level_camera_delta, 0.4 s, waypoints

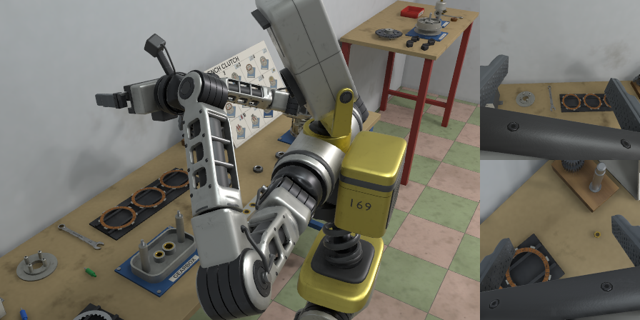R -142 775 1449, -24 84 49, 90 0 43, 110. L -202 386 837, -69 29 66, 71 11 69, 110. Base. Camera 956, 0 54 84, 100 1 0

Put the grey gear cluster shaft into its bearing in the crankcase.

R500500499500500500500 L502499499500500500500 B548497428
